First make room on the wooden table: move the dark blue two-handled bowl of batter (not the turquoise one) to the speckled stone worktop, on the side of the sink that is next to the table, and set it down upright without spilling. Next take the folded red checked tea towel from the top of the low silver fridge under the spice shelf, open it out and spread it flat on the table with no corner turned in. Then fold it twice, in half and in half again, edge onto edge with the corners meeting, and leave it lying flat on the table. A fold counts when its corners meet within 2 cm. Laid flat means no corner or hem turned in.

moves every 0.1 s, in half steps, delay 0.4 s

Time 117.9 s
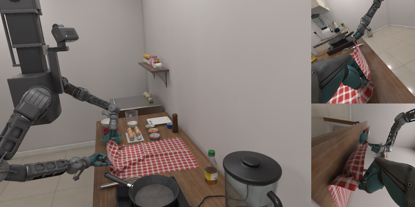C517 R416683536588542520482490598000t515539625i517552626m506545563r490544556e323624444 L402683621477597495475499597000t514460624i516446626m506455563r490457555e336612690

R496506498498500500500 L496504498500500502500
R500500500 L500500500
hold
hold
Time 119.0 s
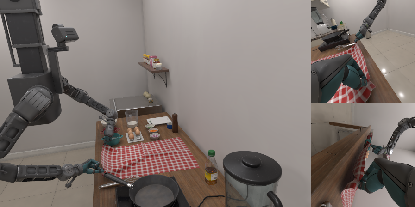C517 R408690534588542520481492598000t515539625i517552626m506545563r490544556e315623448 L395689620470595493474499597000t514460624i516446626m506455563r490457555e334614689

R471534493501500492500 L470534497
R470532495501500494500 L468534497
R475528493500500496500 L472532497
R480524496500500496500t505536481i508463478 L478524500t506465481
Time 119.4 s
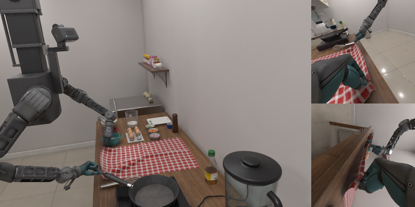C517 R405694533590539520481492598000t515539625i517552626m506545563r490544556e308624455 L391694620469595493475499597000t514460624i516446626m506455563r490457555e331615689

R488514497t503526487i505474486m500499502r500499502 L488514499t504475488i505525487m500500502r500501502
Rt501505496i501497497m500500506r500497506 Lt502496497i501505496m500501507r500501505
R500500498500500500500t500490500i498515501m500499510r500498506 Lt501511500i499490499m500501507r500504507
Rt500487500i498515499m500499508r500498507 Lt501514501i499487500m500501508r500503507
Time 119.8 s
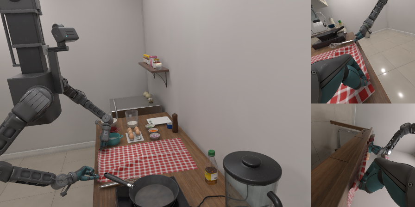C517 R399700532591535521481492598000t515539625i517552626m506545563r490544556e303625461 L385701619469595493475499597000t514460624i516446626m506455563r490457555e329616689

Rt500487501i498514500m500499504r500499505 Lt501514501i499486501r500501506
Rt500494501i499505500m500500502 Lt500506501i499494501m500501503
Rt501499500i500501500 Lt500501500
Ri500498500 Li500501500m500500501
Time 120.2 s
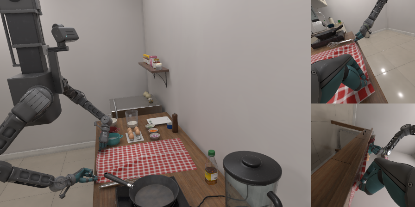C517 R398701532592534521481492598001t515535623i516559626m506544571r490541561e303625462 L384702619470595493475499597000t515464624i516442624m506456570r490460562e328616689

Rt500501500
Ri500499500 Li500501500
Rt500503499i500497499
Rt501508498i501493498m500500498r500501498
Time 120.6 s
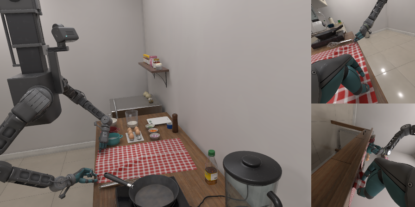C517 R398701532592535521481492598014t515527624i515568625m506543574r490540566e303625462 L384702619470595493475499597014t515473625i515433626m506457574r490460566e328616689

Rt501508498i501492498m500500497r500500497
Rt500507499i501494499m500500497r500500497
Rt499494502i499506502m500500502r500500502
Rt499492502m500500502
Rt499491501i499508501m500500502r500500503 L500498502t500501500i500499500
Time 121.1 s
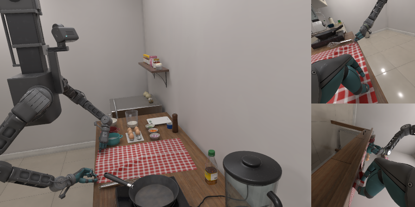C517 R398701532592535521481492598006t516532623i516562624m506543573r490541564e303625462 L384702619470595493475499597013t515473624i515433626m506456574r490460566e328616689

R494488497m500500501 L500484502
R489476493t500496500i500504500 L502468504t500503500i500497500
R485462488502502502500 L503450508500498498500t500503500
R489456489503504506500 L507442511500494498500
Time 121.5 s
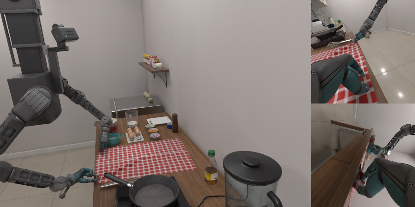C517 R398701532592535521481492598012t515528624i515566625m507543573r490540566e303625462 L384702619470595493475499597014t515473624i515433626m506456574r490460566e328616689

R503458494504508515500 L511450513502486496500
R522466500508514523500 L517466512505478494500i500499500
R534472506509518527500 L519478512505474494500
R535474508511518529500 L521480514505472492500
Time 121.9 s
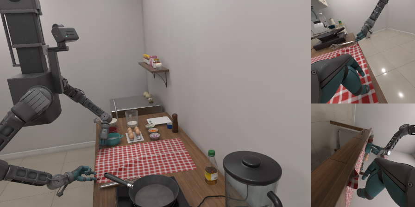C517 R396694530591536520482491598017t515524624i515570625m507543574r490540566e300619459 L384693621471595493473499596018t515476624i515430626m506456574r490460566e327611692

R536476506511518529500 L521480514507472493500
R538476506511518529500 L519482514507472493500
R538476506509518529500 L519482512507474493500
R538476506509518531500t501499500i500501500 L519482514505474492500t500501500
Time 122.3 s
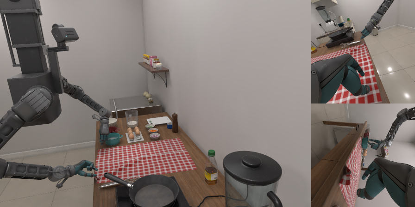C517 R400689530586549514494484598018t515524624i515570625m507543574r490540566e303617454 L388687623475596492459497591019t515477624i515430626m506456574r490460566e324606694

R536476504511518531500 L521480512505472492500
R536476504511518529500t500499500 L521480512507472493500
R536476506511518529500 L519482512507472493500
R538476506511518529500 L519482514507472491500
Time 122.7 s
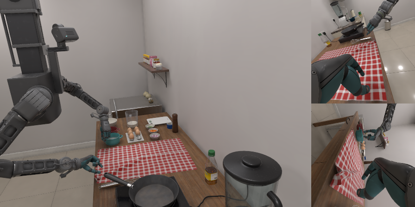C517 R408684532573568507513477596018t515524624i515570625m507543574r490540566e316619444 L393683626483598492440496580019t515477624i515430626m506456574r490460566e321599697

R540476504511518529500 L519482514507474491500
R538476504509518529500t500499500 L521480514505474492500
R538476504509518529500 L521482514505472492500
R538476506511518529500 L521480514507472493500
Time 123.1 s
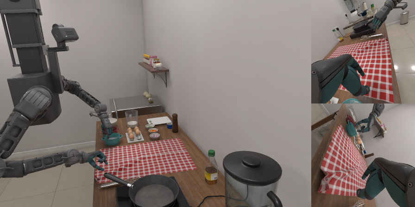C517 R415680533557582504530474592019t515523624i515571625m507543574r490540566e329621439 L397679629490599494425496566020t515477624i515430626m506456574r490460566e318595698

R536478506511516527500 L517484512507474493500
R532480503509514525500 L517484510505476492500
R526484503506512519500 L513488509505482494500
R518490502503508512500 L509490507502488496500
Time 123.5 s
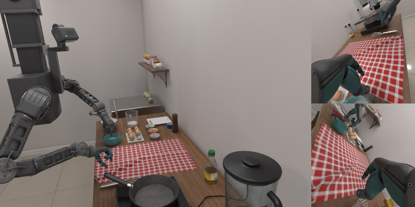C517 R421676533542591504545476586020t515522624i515571625m507543574r490540566e338623438 L401675632495600496415498553020t515477624i515430626m506456574r490460566e317594698

R508496503501504506500 L504496502e504496502
R502498500 L500500500500498500500
L500500500
R500498498500500500500
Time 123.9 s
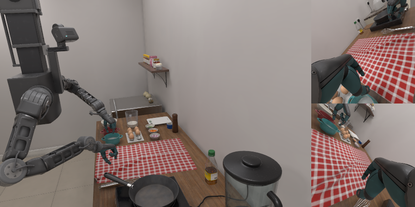C517 R426673534527596506557479580020t515522624i515571625m507543574r490540566e347625438 L404672634500600500408500540020t515477624i515430626m506456574r490460566e316594698

R500500500
R500502500
R498506500500504502500
R494512499502510504500
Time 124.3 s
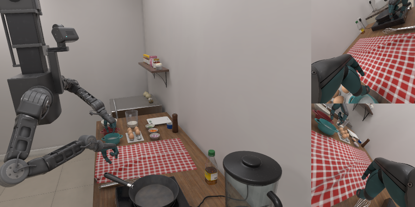C517 R427672534525597506558480579020t515522624i515571625m507543574r490540566e349626439 L404672634500600500408500538020t515477624i515430626m506456574r490460566e316593699

R490520501501518506500t500505499i500495499m500500499r500500499
R486528500501526508500t500503500i500498500m499500500r501500500
R484534500501530510500t500507499i500494499m500500499r500500499
R482536500501532512500t500501501i500500501m500500501r500500501
R482538498501534512500t500505499i500494499m500501500r499500500
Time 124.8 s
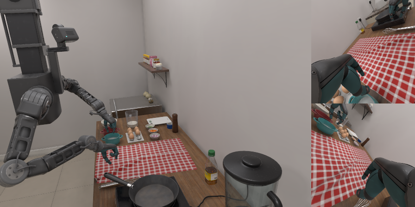C517 R426674534523597505562481576019t515522624i515571625m507543574r490540566e345628442 L404672634500600500408500538020t515477624i515430626m506456574r490460566e316593699

R484536498503534512500t500499500i499500500m500500501
R484536500503534512500t500499500
R484536498501532512500t500497501i500502501
R482538500501532510500t500504499i501495499m500500499
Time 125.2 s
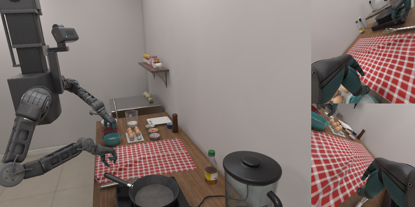C517 R423681534517599502578486561013t515527624i515567625m506543574r490540566e334635452 L404672634500600500408500538020t515477624i515430626m506456574r490460566e316593699

R482536500501532510500t500502500i500498500m500501500
R484534498501530510500t500506499i500494499m500500499
R488528499501526510500t500500501i500501501m500500501
R490528499501520506500t500503499i500497499m499500500
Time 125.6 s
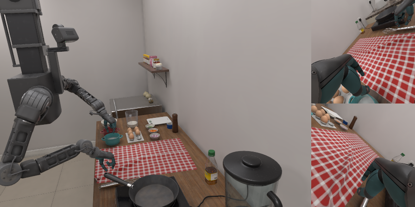C517 R419688533508600500591493541013t515527624i515566625m506543574r490540566e324640464 L404672634500600500408500538020t515477624i515430626m506456574r490460566e316593699

R492530499500512504500t500498501i500503501m500500501
R494532497500506502500
R498530498
R498528500
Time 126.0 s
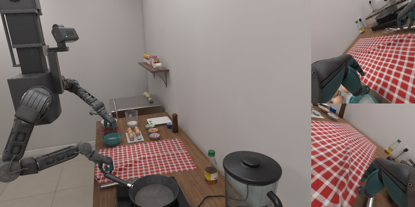C517 R416695533501600500598499521007t515531624i516562625m507543574r490540566e318641474 L404672634500600500408500538020t515477624i515430626m506456574r490460566e316593699

R496524500
R498516500
hold
hold
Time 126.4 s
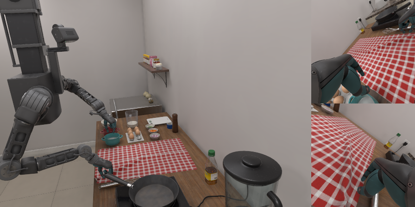C517 R415702533500600500599500517009t515529625i516564626m507543575r490540566e317641476 L404672634500600500408500538020t515477624i515430626m506456574r490460566e316593699

Ri499500500
hold
hold
Ri500501499
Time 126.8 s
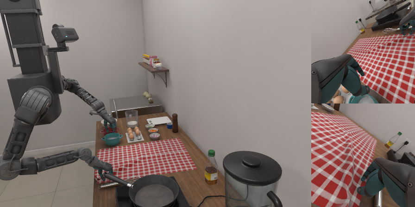C517 R414704533500600500598500517009t515529625i515564626m507543575r490540566e317641476 L404672634500600500408500538020t515477624i515430626m506456574r490460566e316593699

hold
R500502500
hold
Ri500500501
Rt500502499i500502500
Rt500506498i500497499m500500499
Rt501510498i501493498m500500497r501500497
R503502494t501511498i502490498
R505500489t501512497i502489497m500500497r500500497
R508500483t500506498i500495498m500500497r500500497
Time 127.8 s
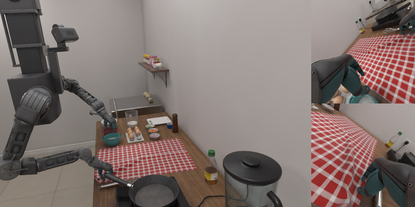C517 R414704533500600500598500517008t515531624i515564625m507544575r490540566e317641476 L404672634500600500408500538020t515477624i515430626m506456574r490460566e316593699

R508502483t499501500i499500500m500500497
R508504483t499487503i498510503m500500502r500500504
R508502485m500500502
R497500506t499486502
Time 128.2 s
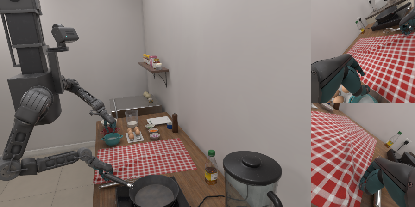C517 R415704531500600500599500517000t516542621i517554622m507544571r490540562e317641475 L404672634500600499408500538020t515477624i515430626m506456574r490460566e316593699

Rt499489502i499508502m499500502
Rt499491501
Rt499493501i499505501m500500502
Rm500500501
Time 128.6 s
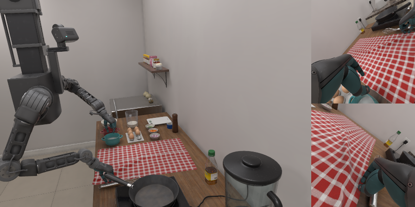C517 R417704528500600501598500517002t516535623i516560624m507544572r490540565e318641473 L404672634500600500408500538020t515477624i515430626m506456574r490460566e316593699

Ri499505501
Ri499505501
Rt500496501i499505501
hold
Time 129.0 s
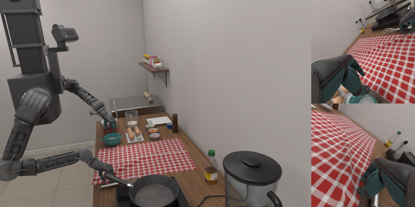C517 R416704530500600500598500517010t515528624i515563625m506544574r490540566e318641474 L404672634500600500408500538020t515477624i515430626m506456574r490460566e316593699

R500504498t500497501i499506501
R505502494
R511502493t500497501
R515502492t500498501
R511502493i499505501
hold
Rt499498501
Rt499498501
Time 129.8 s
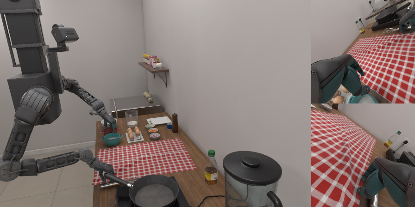C517 R417704529500600501598500517011t515528625i515564625m506544574r490540566e319641474 L404672634500600500408500538020t515477624i515430626m506456574r490460566e316593699

hold
R502496500t499498500
R502480500t499499500
R504454500500498500500t499500499i500498499
R508432503500496500500t500501499i501497499
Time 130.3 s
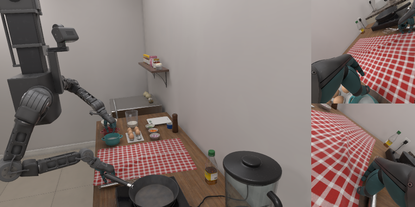C517 R418704529500600501599500517011t515529625i515565626m506544574r490540566e320642473 L404672634500600500408500538020t515477624i515430626m506456574r490460566e316593699

R521420508500490500500t500499499i500499499
R534418518500480500500
R546416525500470500500t501497500i500503500
R551418530500464500500t500498500
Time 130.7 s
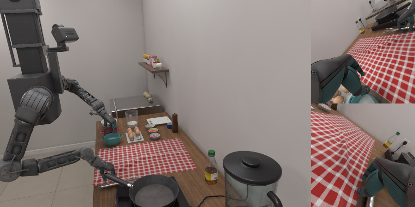C517 R419700529500600500598500518013t515527625i515568626m506544574r490540566e320642473 L404672634500600500408500538020t515477624i515430626m506456574r490460566e316593699

R549424528500466500500t500497500i500504500
R544432525500470500500
R534444520500476500500t500497500
R527460515500482500500i500501500
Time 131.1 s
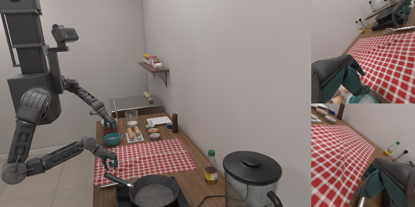C517 R426681533500600500594500533015t515526624i515567625m506544574r490540566e335645468 L404672634500600500408500538020t515477624i515430626m506456574r490460566e316593699

R515478510500488500500t500499500
R506492505
R500498500
hold
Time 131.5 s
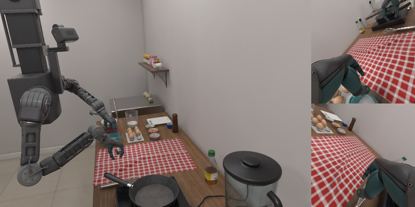C517 R434668537500600500586500551019t515523624i515571625m506544574r490540566e350646467 L404672634500600500408500538020t515477624i515430626m506456574r490460566e316593699

hold
B500500503
B500499510
B500497522
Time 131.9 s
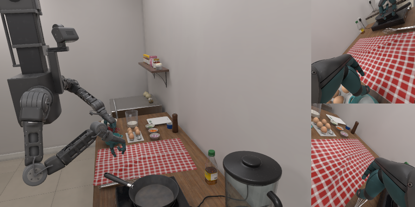C517 R435666538500600500584500555020t515522624i515571625m506544574r490540566e352646467 L404672634500600500408500538020t515477624i515430626m506456574r490460566e316593699

B500495535
B500493547
B500492556
B500491564
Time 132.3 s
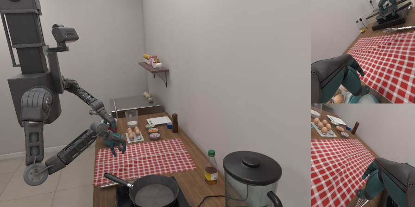C517 R436666541500600500582500557020t515522624i515571625m506544574r490540566e355646467 L402672636500600500406500535020t515477624i515430626m506456574r490460566e313593698

B499490572
B498489578
B497488581
B496488582
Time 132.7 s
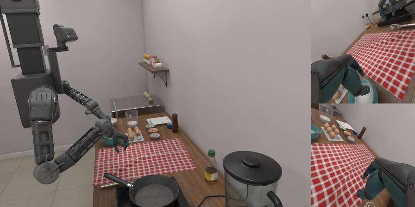C517 R438666554500600500573500569020t515522624i515571625m506544574r490540566e369646469 L390672643500600500402501521020t515477624i515430626m506456574r490460566e292593691

B496488581
B496489579
B495490575
B495492570
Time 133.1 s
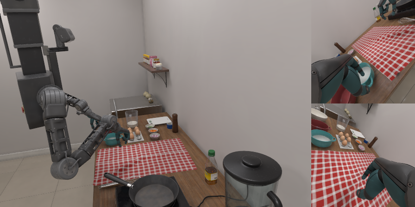C517 R436666575500600500555500583020t515522624i515571625m506544574r490540566e388646476 L370672650501600500400501498020t515477624i515430626m506456574r490460566e263593674

B496493562
B496494553
B496495542
B497497530
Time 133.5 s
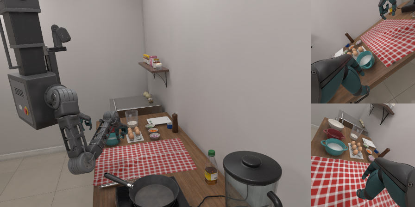C517 R430666591500600500538500593020t515522624i515571625m506544574r490540566e401646483 L350672652501600500402501479020t515477624i515430626m506456574r490460566e244593658

B498498518
hold
hold
hold
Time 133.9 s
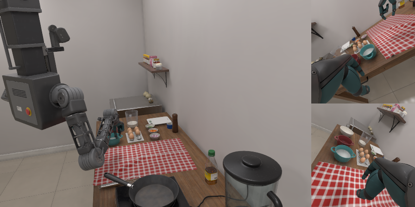C517 R423666602500600500524500597020t515522624i515571625m506544574r490540566e411646493 L335672650501600500407501464020t515477624i515430626m506456574r490460566e226593637

hold
hold
hold
R516500500500498498500 L509498489500506500500i499499500
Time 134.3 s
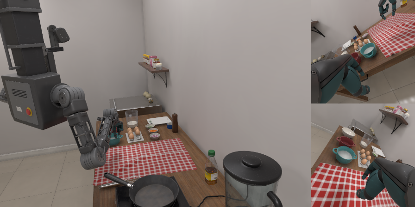C517 R423666603500600500522500597020t515522624i515571625m506544574r490540566e412646494 L334672650501600500407500463020t515477624i515430626m506456574r490460566e225593636

R534500500500496496500t500499500i499501500 L519498476500514500500t500501500
R558498500499494492500 L532496461500524500500i500499500
R574498502499492490500i500501500 L540494450500532500500i500499500
R584498503501492488500 L544492442500536500500t500501500
R589498500501490488500i500501500 L547494441500538500500i500499500
